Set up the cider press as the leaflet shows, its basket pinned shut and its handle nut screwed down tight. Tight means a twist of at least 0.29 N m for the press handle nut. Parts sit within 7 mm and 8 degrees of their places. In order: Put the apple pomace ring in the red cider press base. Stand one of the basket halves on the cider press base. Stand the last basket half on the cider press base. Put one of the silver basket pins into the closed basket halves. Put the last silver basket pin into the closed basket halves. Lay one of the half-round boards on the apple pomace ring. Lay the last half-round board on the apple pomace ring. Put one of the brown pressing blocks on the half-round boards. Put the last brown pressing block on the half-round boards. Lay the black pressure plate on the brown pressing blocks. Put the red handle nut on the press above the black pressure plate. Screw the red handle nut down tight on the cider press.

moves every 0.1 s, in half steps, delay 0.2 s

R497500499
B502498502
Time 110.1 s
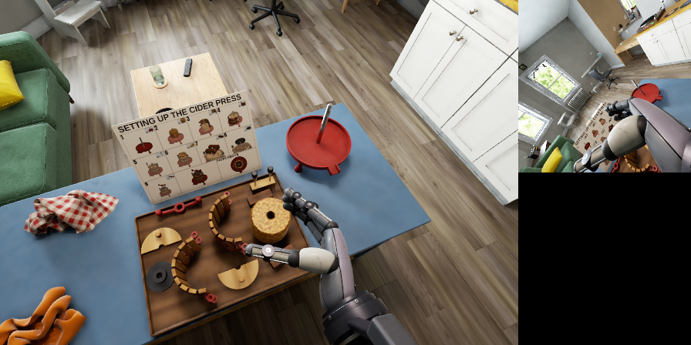C560 R501579275414506550549532581081t513490603i518589604m503590605r489590602e591572198

B507492507
B513485513
B520477519
B527470525
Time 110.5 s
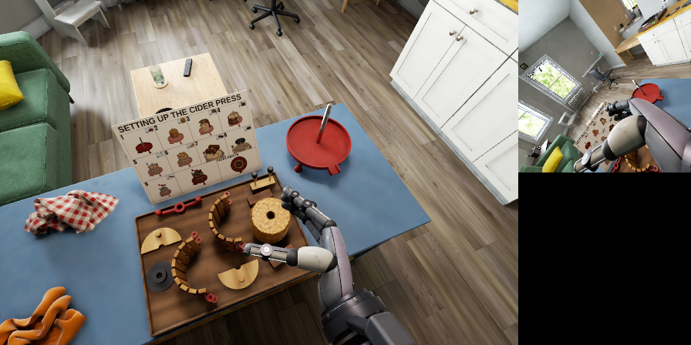C560 R502579278412506548547531582081t513490603i518589604m503590605r489590602e594572202

B533464531
B537459535
B540455539
B544453542
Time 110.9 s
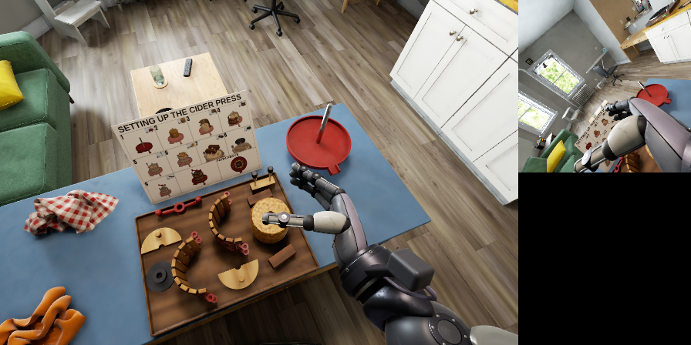C560 R506579288409506540540532586081t513490603i518589604m503590605r489590602e605572222

B546451543
B546450544
B546450544
B544452542
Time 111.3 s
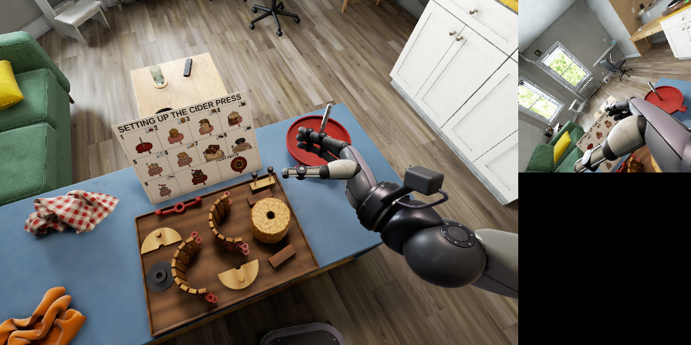C560 R511579308404506527527532591081t513490603i518589604m503590605r489590602e617572252

B541455539
B538459536
B534463532
B528469527
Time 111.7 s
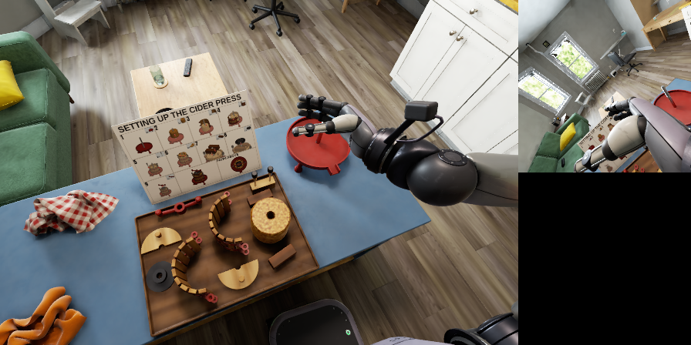C560 R513579323401506515516532593081t513490603i518589604m503590605r489590602e624572281

B521476521
B515483515
B508490508
hold
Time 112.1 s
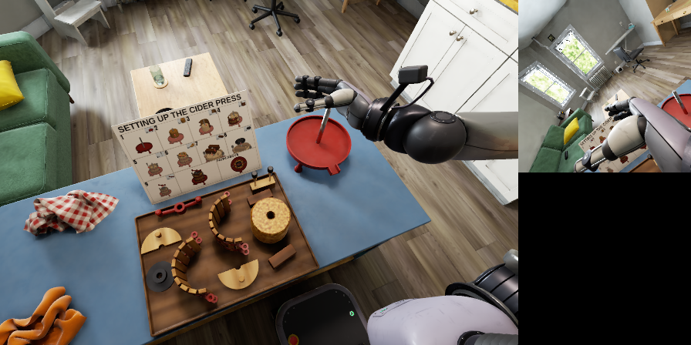C560 R513580331401506509511532594081t513490603i518589604m503590605r489590602e627572297

hold
hold
hold
hold
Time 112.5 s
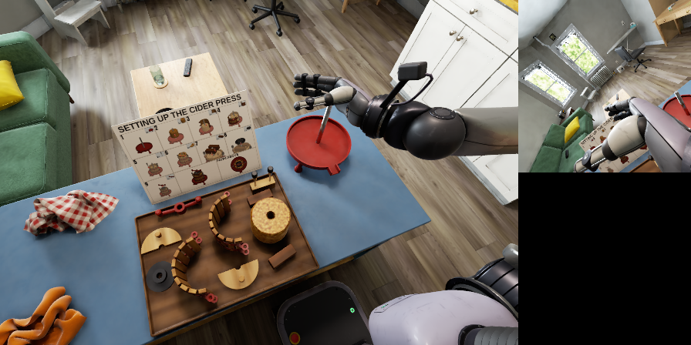C560 R513579330401506509511532594081t513490603i518589604m503590605r489590602e627572298

R497520499499498494500t500507501i500493501m500493500r500493500
R495544496496498486500m500499500r500494500
R494578494493496476500t500511503i500494502m500495501r500493500
R494602497489494469500t500503500i500498500m500497500r500498500
